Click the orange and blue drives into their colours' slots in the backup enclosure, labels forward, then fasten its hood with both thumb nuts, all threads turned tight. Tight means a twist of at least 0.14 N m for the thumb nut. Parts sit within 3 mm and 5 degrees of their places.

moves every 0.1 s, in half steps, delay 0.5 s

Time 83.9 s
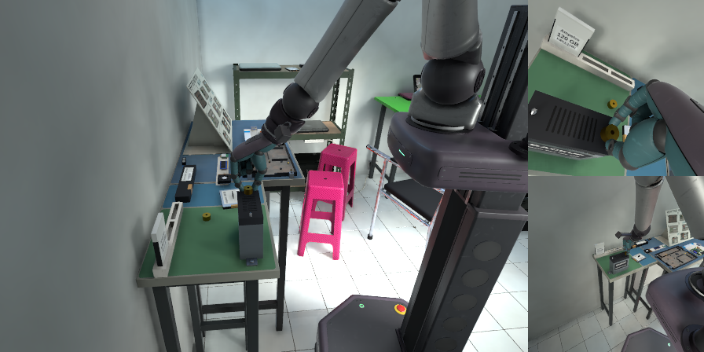C528 R494588414500600500401500516006t510532623i517561625m507545563r490543556l478542551e560463384

Rt519537481
hold
R502496500t511520493i502482493
Rt499500500i500499500
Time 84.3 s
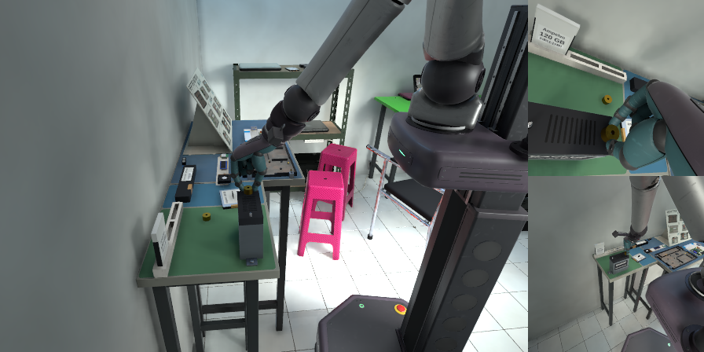C528 R494588414500600500404500529005t509532623i517561625m507545563r490543556l478542551e562465380

Rt498498500i500502500
R504496502t500497500i501504500
R504496502t503493500i500507500m500499503r500499502l500499501
Rt505493500i499508500m500499506r500500504l501497503
R502496502t505496500i499504500r500499504l500499504
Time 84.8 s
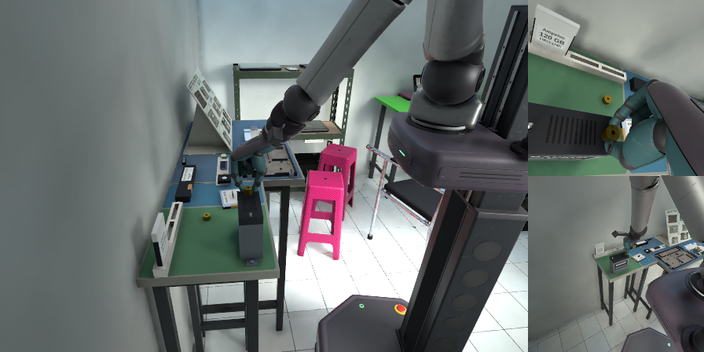C528 R494588414500600500404500529007t511531624i516561625m507545563r490543556l478542551e563465380

R502494502t504500501i499500500m500500506r500497504l500499503
R502488502m500500506r500498504l500501504
R502484502r500499505l501499504
R502484502l501499504
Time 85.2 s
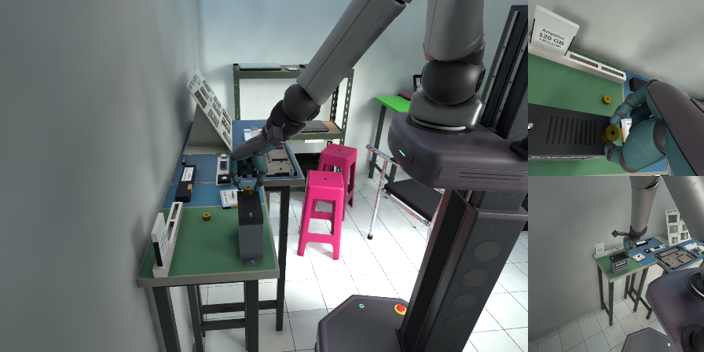C528 R494588414500600500404500529013t509527624i517566625m507545563r490543556l478542551e563464380

R502488502
Rr500500501
hold
hold
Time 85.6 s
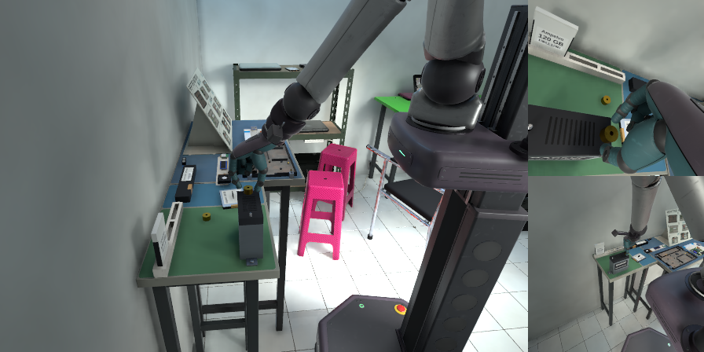C528 R494587414500600500404500529017t515524625i515569625m507543572r490540563l478540556e563463380

R500484502499496506500t500499500i499502500
R495472506499494512500
R483470510500490520500i500501500e514516467
R472480519499488524500t500499500e495538453
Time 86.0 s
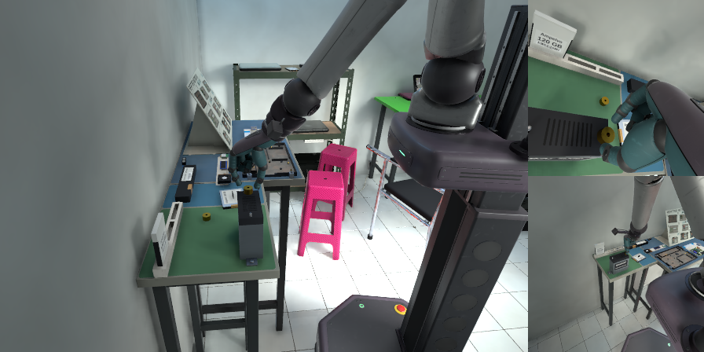C528 R494585414500600500404500529017t515524625i515569625m507544574r490540566l479539559e564462382

R461498522501486526500
R455512525501484526500
R453524525501482524500
R451532527504482521500
R451538525504482517500
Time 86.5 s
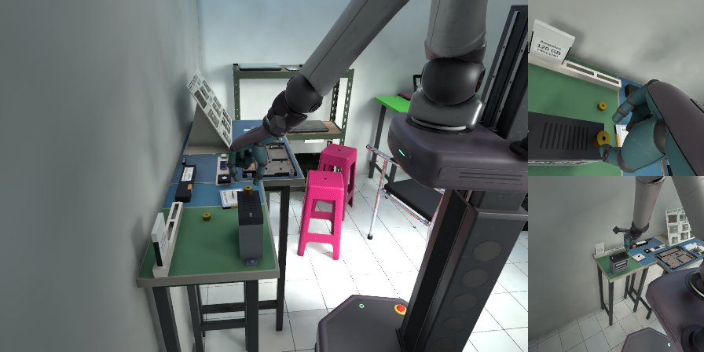C528 R493582414495600499404495527019t515523625i515571625m507544574r490540566l479539559e566461381

R453544523505482513500e437584489
R455548521505482507500e440576499
R457552521506482503500e441574508
R457556521506482499500
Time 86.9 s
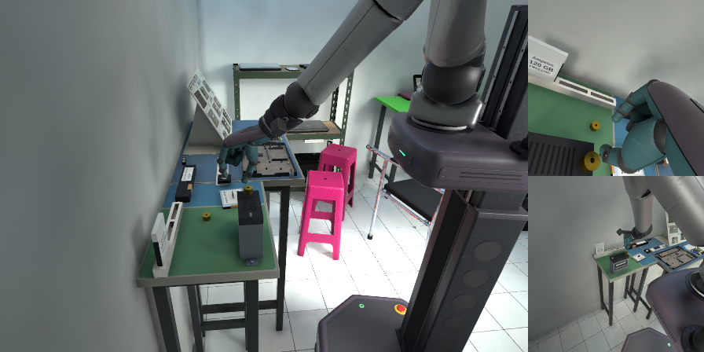C528 R485583418481598499403481518019t515523625i515570625m507544574r490540566l479539559e561472372

R462560520504480496500
R464564518505480494500
R466564516505480492500
R472564515505482492500e457560525
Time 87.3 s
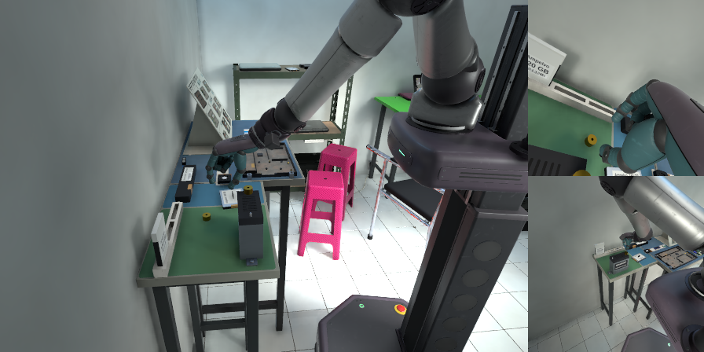C528 R476589421474596499404474507019t515523625i515570625m507544574r490540566l479539559e550486370

R477558512505484494500
R487540509502488496500
hold
hold
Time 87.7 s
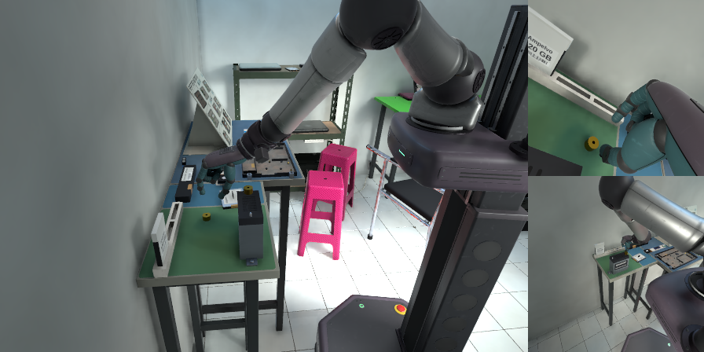C528 R469599424475597500403475496019t515523625i515570625m507544574r490540566l479539559e541496374

R502500502
hold
hold
hold
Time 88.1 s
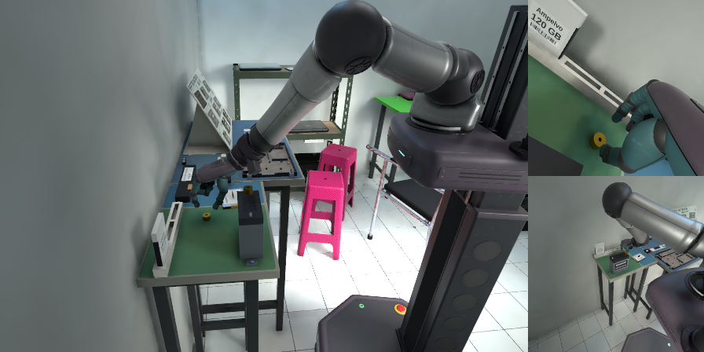C528 R465609426479598500403479486019t515523625i515570625m507544574r490540566l479539559e534505378

R500504502501500490500
R498508502500500480500
R496514502499500472500
R494518501499500470500
R498524502501500474500
R498526502500500482500
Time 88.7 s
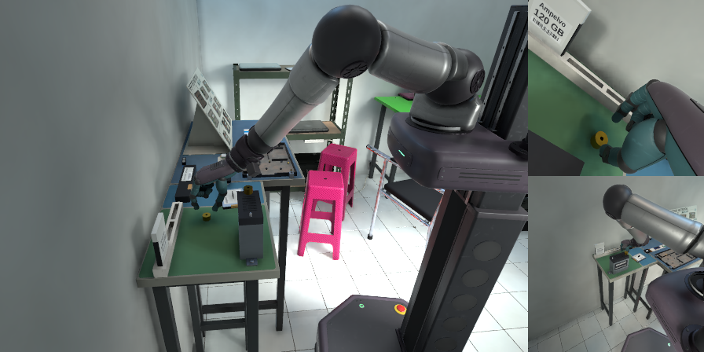C528 R465610426479598500403480485019t515523625i515570625m507544574r490540566l479539559e534505379

hold
R502510502
hold
hold
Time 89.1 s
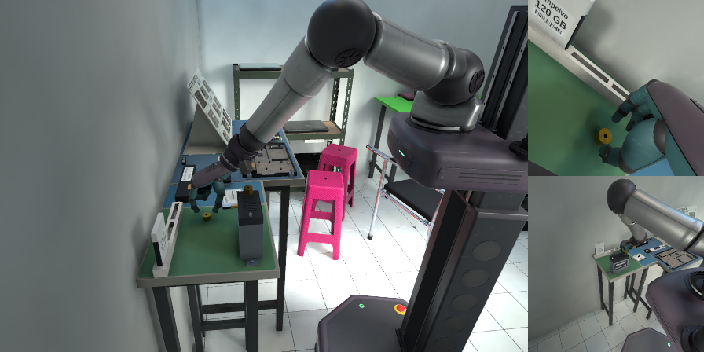C528 R465612426492600500401492485019t515523625i515570625m507544574r490540566l479539559e532502383

hold
R502500500t501506500i500495500
R502502500
Rt500506500i500495500
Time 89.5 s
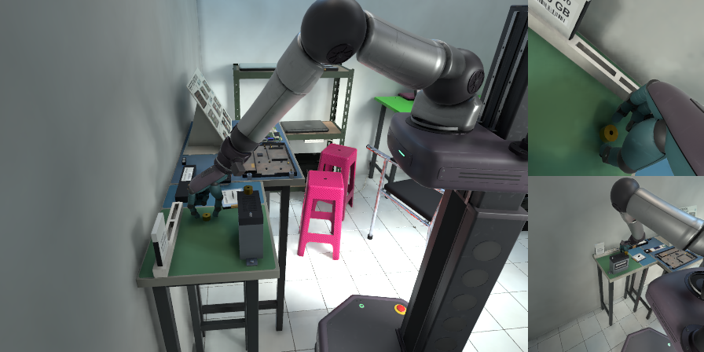C528 R465616426500600500401500485019t515523625i515570625m507544574r490540566l479539559e530502386

Rt500505500i500495500
Rt500505500i500495500
Rt500503500i500497500
Rt500506498i501495498
R502496502t501511496i502489496m500500497r500500497l500501498
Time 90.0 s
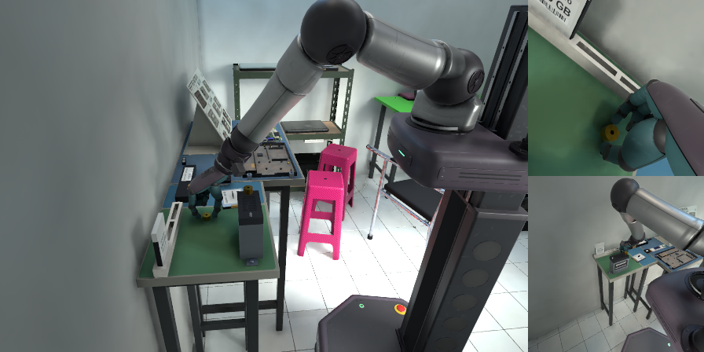C528 R465616426500600500401500485013t515527625i515567625m507544574r490540566l479539559e530502386

R502478500502498502500t501515495i502486495l501500497e507492491
R504456498501494506500m500500497r500500497l501501497e513478489
R509438495501490510500m500500497r500500497l501501498e522466482
R515432492500486514500m500500497r500500497l501500498
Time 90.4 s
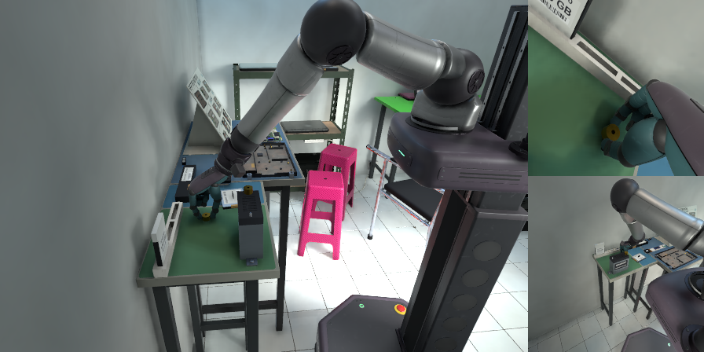C528 R465616426500600500401500485009t515530625i515564626m507544574r490540566l479539559e530502386

R520430484500482516500m500500497r500500497l500500498
R524432479500480516500
R531434471500480514500m500500497r500501497l500500498
R536440468501480512500
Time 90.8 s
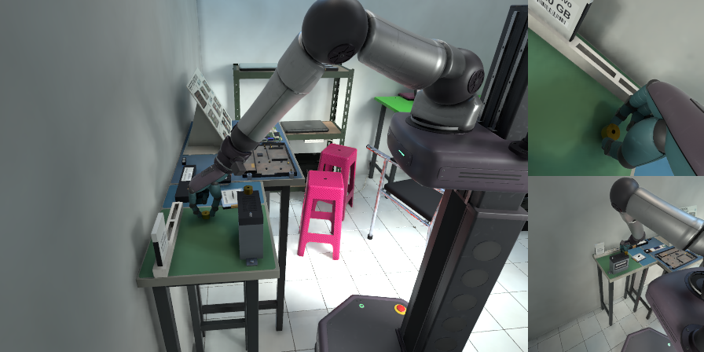C528 R464614426499600500401499484007t515532624i515563625m507544571r490540563l479539557e531501385

R538444462501480510500m500500497r500501498l500501498e539460476
R541446458501478508500e541462476
R543450452499478506500m500501498r500501498
R545454453500478502500
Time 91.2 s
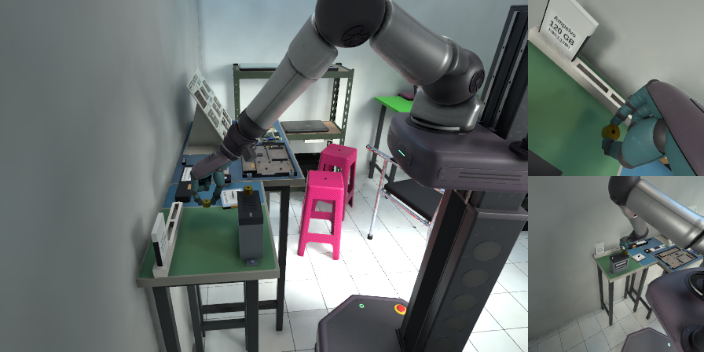C528 R467603424491600500404491475007t515532624i515563625m507544568r490540560l479540554e535494383

R548460449500478498500r500501499l500501499
R550464449502478496500
R550468447503478494500
R550472445503480492500e550464485
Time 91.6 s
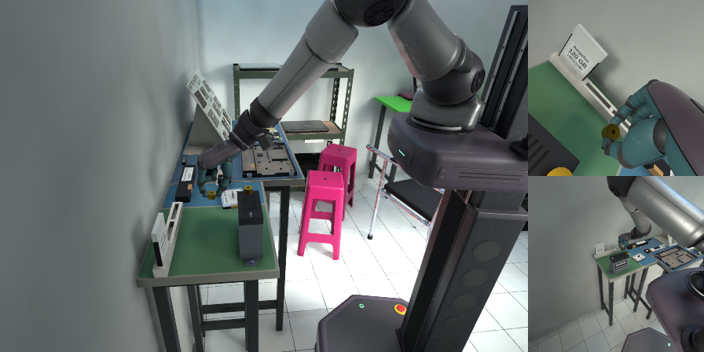C528 R472594418484599500408485464007t515532624i515563625m507544564r490541558l478541552e542487379

R550478445501480488500e546468487
R548484445502480486500
R548490447504480486500
R546496449504480486500
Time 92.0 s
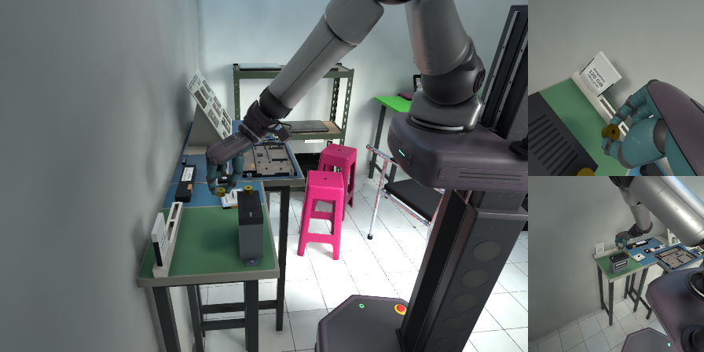C528 R479587409484599498413485453007t515532624i515563625m507545563r490542556l478542551e549479376

R543504452504482486500
R537510458504484486500
R525510471
R516506484501494494500
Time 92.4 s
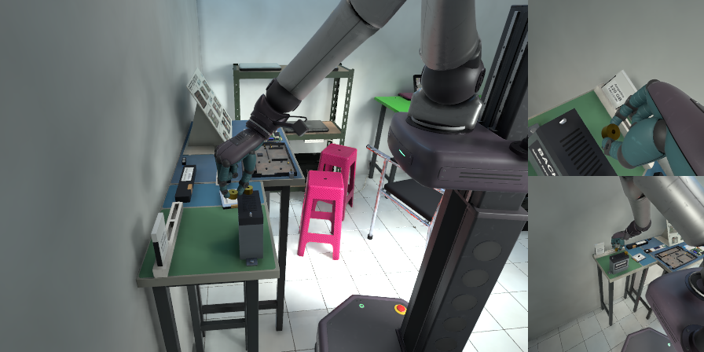C528 R488583400490599498418491443007t515532624i515563625m507545563r490542556l478542551e557474374

hold
hold
hold
hold
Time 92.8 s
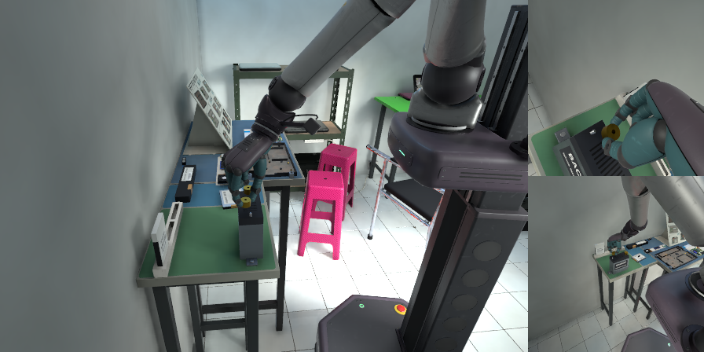C528 R495584392498600500424498435007t515532624i515563625m507545563r490542556l478542551e562471373

R502502504500500502500
R504506504
R504510504
R504510502500500502500
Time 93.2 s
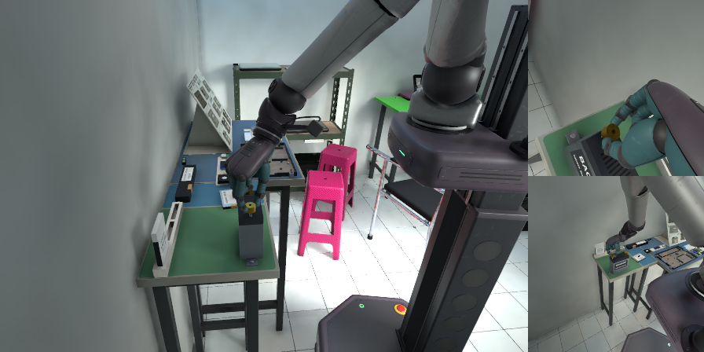C528 R497584390500600500426500433007t515532624i515563625m507545563r490542556l478542551e563471372

R504510502
R502510502
hold
R502504500
hold
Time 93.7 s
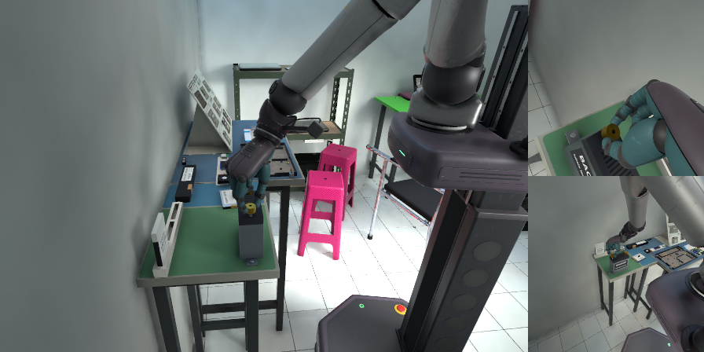C528 R497585390500600500426500433007t515532624i515563625m507545563r490542556l478542551e562471372

hold
Rt500510497i502490497r500501500
R502502502t500503499i501496499
R500500502t500499500i500501500r500499500
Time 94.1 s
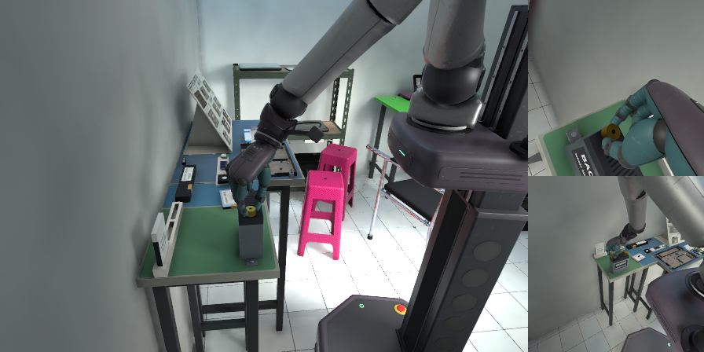C528 R497587390499600500426499433007t515532624i515563625m507545563r490542556l478542551e561473372

R502498504500500498500t500497500i499503500r500499500
R510498519t500495500i500505500e496502502
R518498536i500504500e491502505
R517498544
R514500542
R516500536i501493499
R525500529i501491499
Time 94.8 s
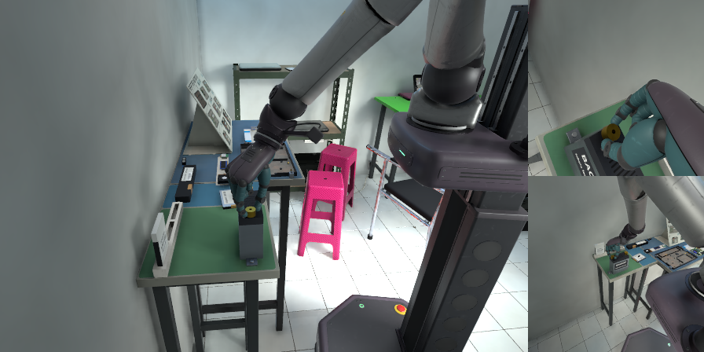C528 R497587390499600500426500433011t515529624i515565625m507545563r490542556l478542551e561473372

R531500509i501490499
R531500491i501492499
R523500476
R513500469i501499499
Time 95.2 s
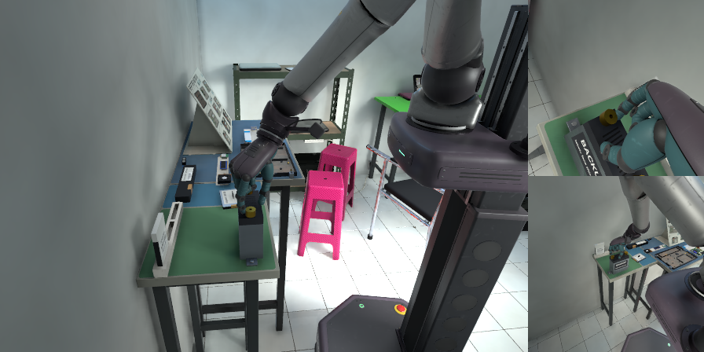C528 R498587396500600500426500433019t515526624i514576626m507545563r490542556l478542551e559473373

R507500469i501502500
R501500470i500505501
R493500473i499507502e511504487
R482498480i499508502e503508490
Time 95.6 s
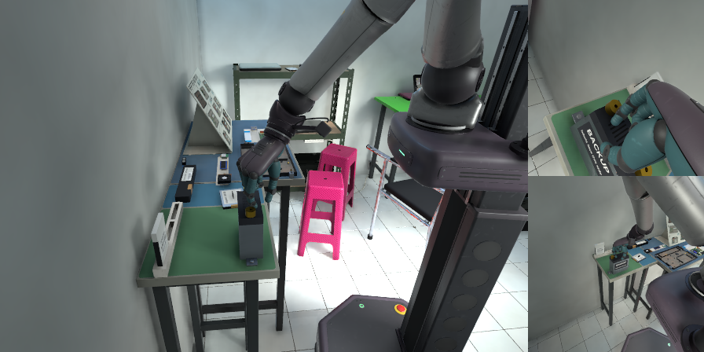C528 R502587397500600500426500433014t515525624i515564624m507545563r490542556l478542551e559472374

R474498495i499509502e492512495
R472498513i499508501
R479498528i499507501
R488500537
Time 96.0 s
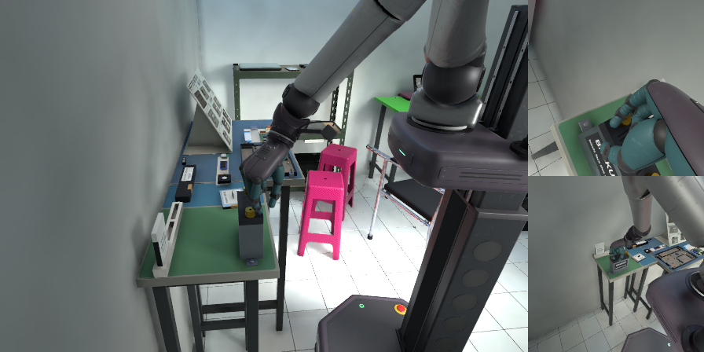C528 R504588392500600500426500433013t515526624i516562623m507545563r490542556l478542551e563471372

R496500538
R502500536i499494499
R512500534i500491499
R523500529i500489499
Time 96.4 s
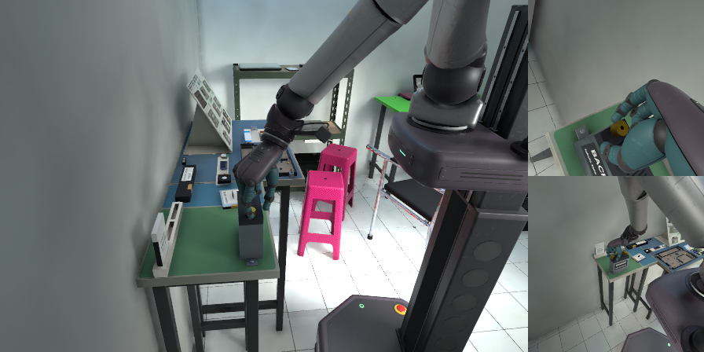C528 R500588390500600500426500432018t515526624i516572626m507545563r490542556l478542551e563472371

R531500511i501489499
R533500494i501490499
R525500477i501494499
R513500469e522498484
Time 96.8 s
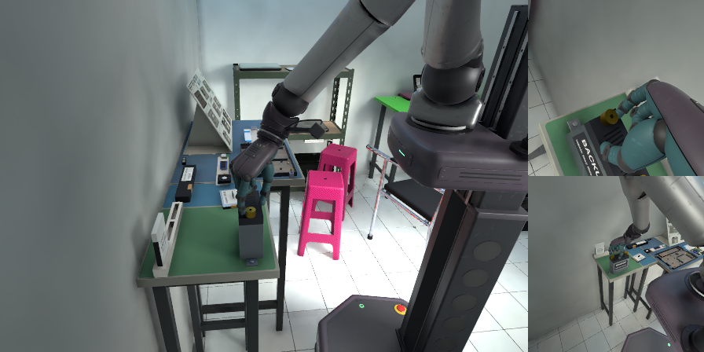C528 R498588396500600500426500433021t515526624i514577626m507545563r490542556l478542551e559473373

R505500470e520500484
R501500472i500504500e516502486
R491500473i500507501e511502491
R482500478i499508501e503504494
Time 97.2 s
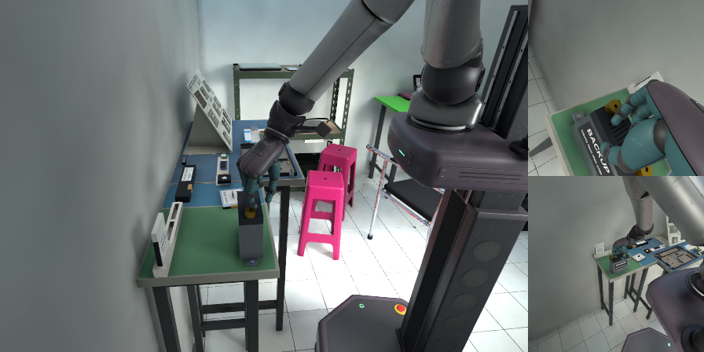C528 R502588397500600500426500433014t515525624i515565625m507545563r490542556l478542551e559472374

R474500495i499509502e492508499
R471498511i499508502e481510504
R469498511i499508502e481510504
R470498503e488510501
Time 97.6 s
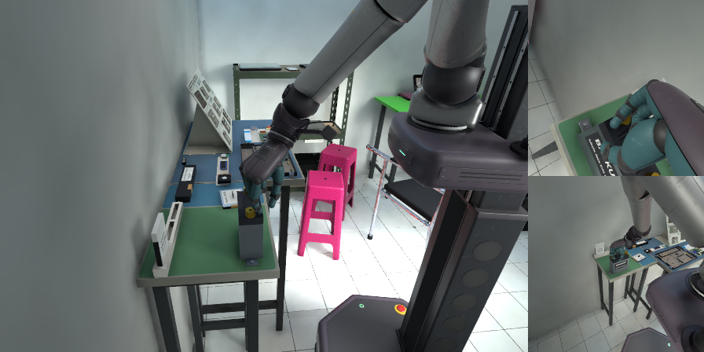C528 R504588392500600500426500433012t515526624i516561623m507545563r490542556l478542551e563472372

R480500496
Rt500499500i500497499m500499503r500499502l500499501
R498498496i500496499m500499506r500497503l501497503
Ri500497500r500499506l500499504
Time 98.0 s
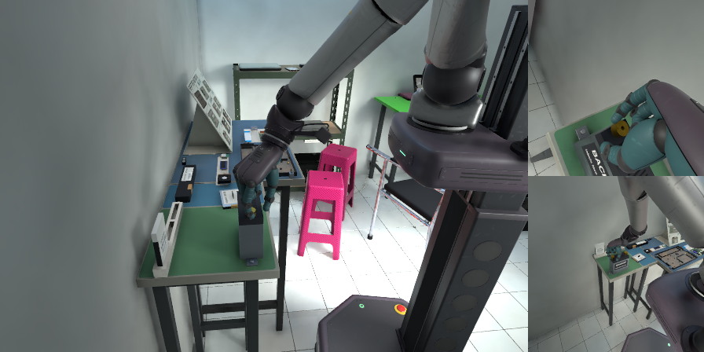C528 R500588390500600500426500432017t515526624i516571625m507545563r490542556l478542551e562472371

Rm499500506l500499503
Rm499500505r500500503l500500502
R518498502m500500502r500500502l500500503
R546498501498500500500m500500502r500500502
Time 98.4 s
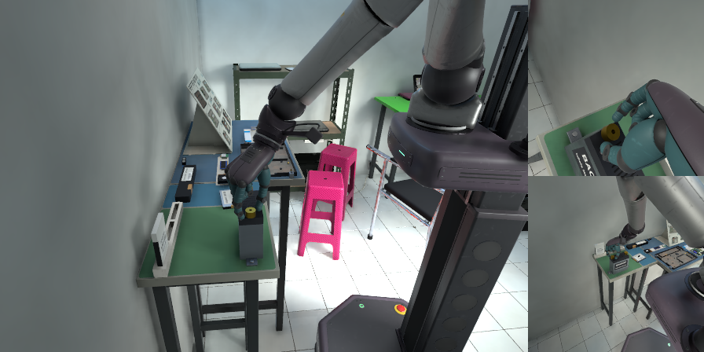C528 R496588390500600500426500433017t515525624i515571625m507544565r490541557l478541552e561473371

R548498505m500500502r500500502l501500502
R518498516r500500503l501499502
R482498532l501500501
R466500551l500500501e460516514
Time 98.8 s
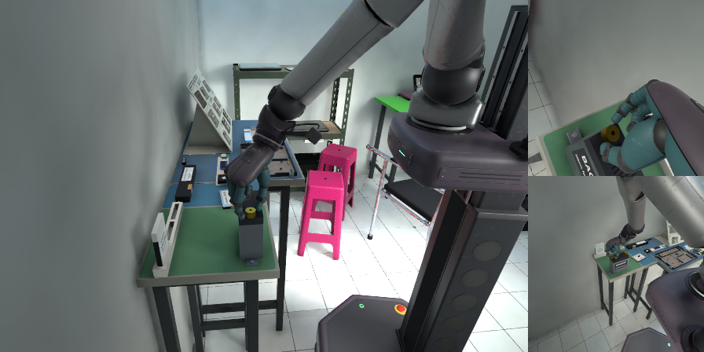C528 R496588390500600500426500433017t515525624i515570626m506544572r491540562l478539556e561473371

R455500541i499496499
R443500506i499491498
R453498469i500492498
R487498452i500499500
